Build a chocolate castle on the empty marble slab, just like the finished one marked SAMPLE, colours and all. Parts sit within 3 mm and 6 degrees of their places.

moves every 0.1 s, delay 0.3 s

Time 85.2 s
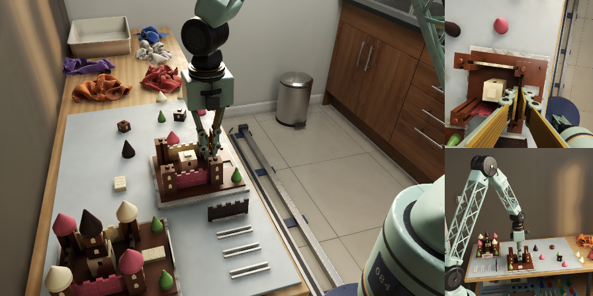C537 R493649441500600500596500528005e550465411

hold
R500500500500500500512
hold
hold
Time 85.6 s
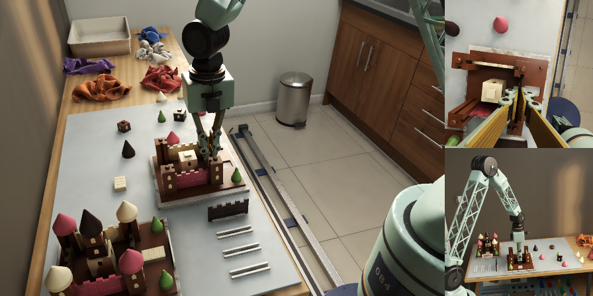C537 R493649441500600500596500528005e550465411

hold
hold
hold
hold
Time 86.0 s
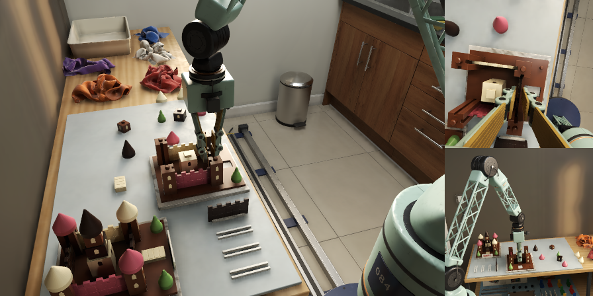C537 R493649441500600500596500528018e550465411

hold
R500491500
R500481501
R498469503
R495465507500499500524
R489470518500496499500
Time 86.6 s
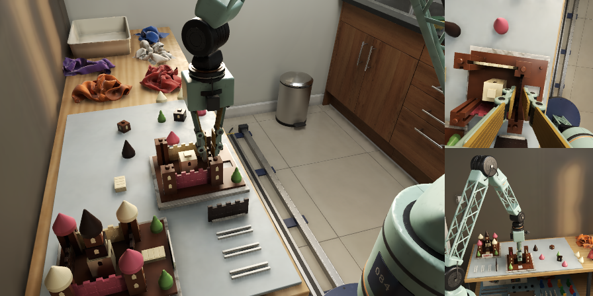C537 R493645441500600500596500528018e553463409

R481481531499494499500
R473495542499491499500
R470503549500487500500
R467510552501485500500
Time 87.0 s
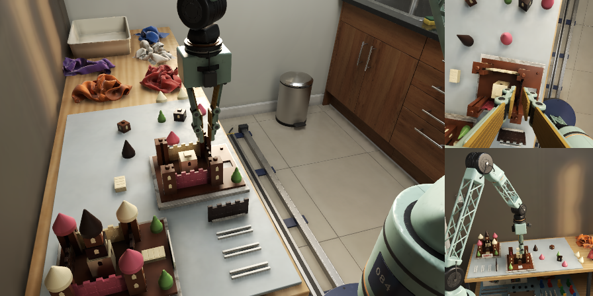C537 R488632449500600500595500533018e558461409

R468511552501484501500
R468511551501483501500
R468511552502483501500
R467512552502483502500
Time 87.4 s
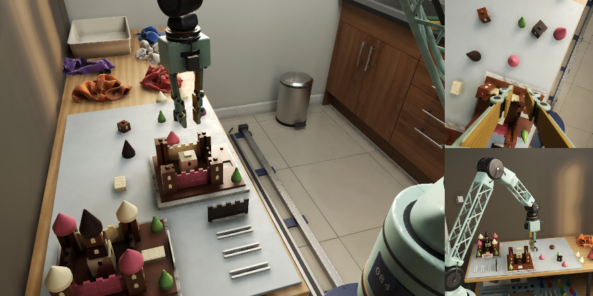C537 R474634471501600498585500552042e547471423

R468512552502484502500
R468512552502485502500
R469512550502487502500
R473514544503490502500
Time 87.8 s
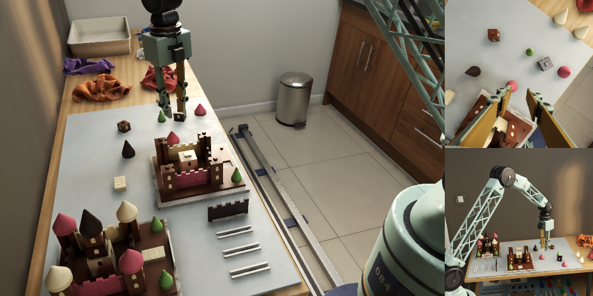C537 R460638493502600498569500572042e536486437

R478516535503493502500
R486516520502496502500
R494514510
R498508503
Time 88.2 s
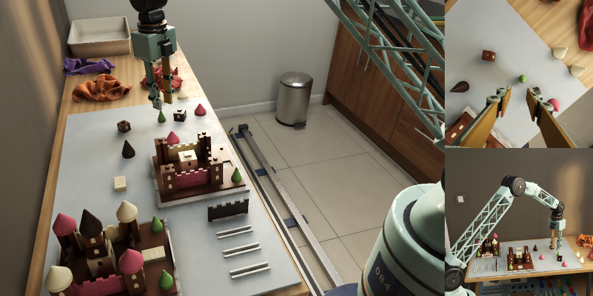C537 R448644511502600498557500582042e527502449

hold
hold
hold
R501509500
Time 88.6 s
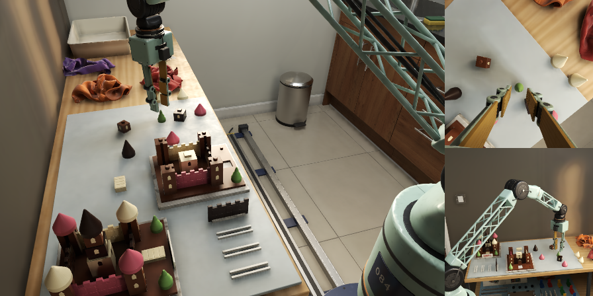C537 R446647514501600499556500583042e526505450

R501518500
R500526500
R500527500
R500521500
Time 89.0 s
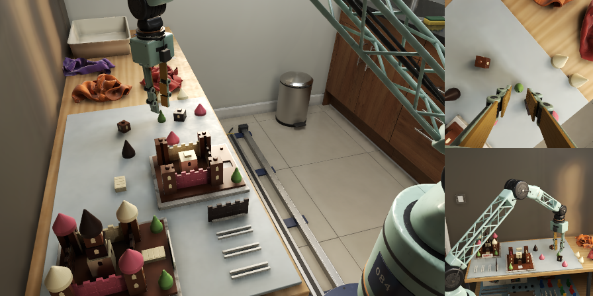C537 R447651514500600500556500583042e525506451

R500512500
R500504500
R500501500
hold
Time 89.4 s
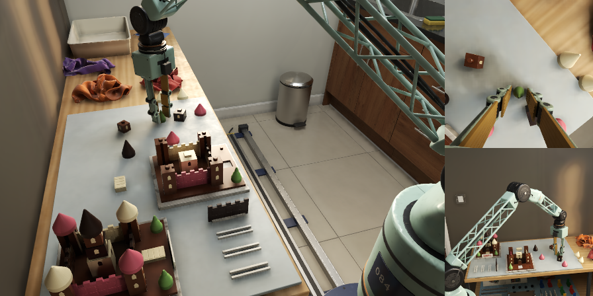C537 R447660514500600499556500583042e523510453

R500500500501500500483
hold
hold
hold
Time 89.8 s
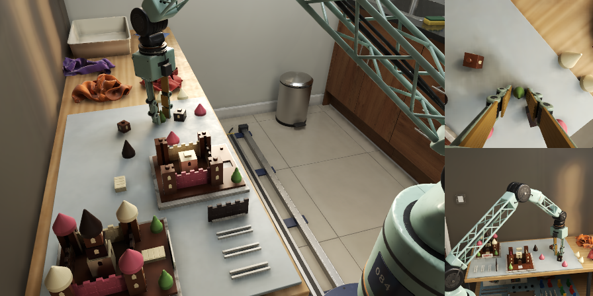C537 R447660514500600500556500583042e523510453

hold
hold
hold
R500501500
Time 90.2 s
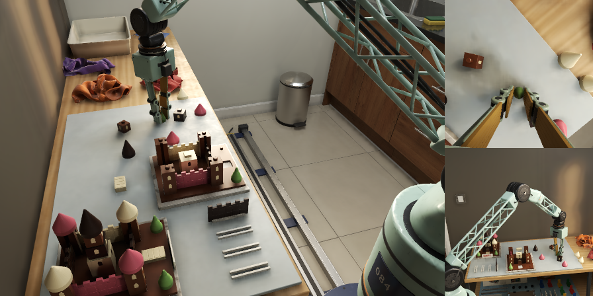C537 R447660514500600501556499583027e523510453

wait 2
R500492500
R502481498
R508469492500498500500
R516465485499497500500
R527466475499494500500
R536473467499491500500
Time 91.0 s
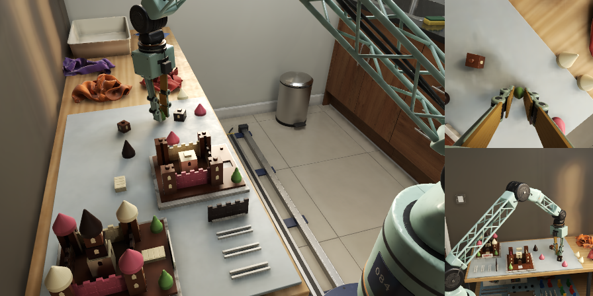C537 R447655513500600501555499583027e526505450

R540480461499489499500
R542484460499488498500
R543487459499486498500
R544487459499485498500
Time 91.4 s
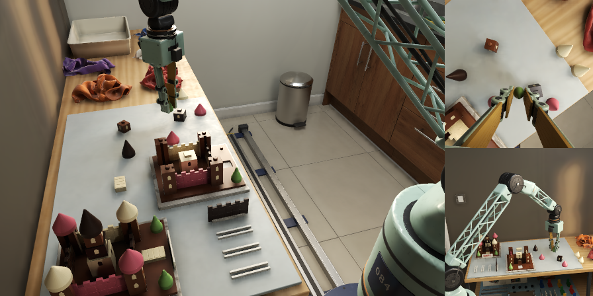C537 R460642501498600501546500589027e538486440

R543487459498486498500
R543488459498487497500
R542492460498488497500
R539498462498489498500
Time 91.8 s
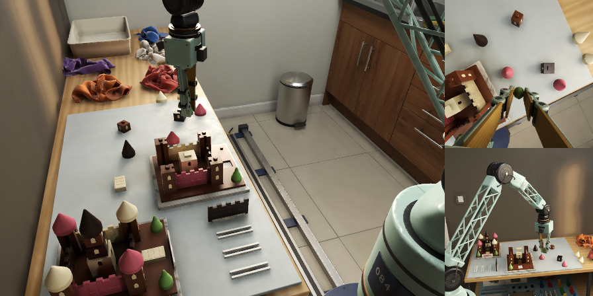C537 R480636484498600502526499596027e552470427

R531510471498493498500
R522522479498496497500
R511532489
R505534496498499498500
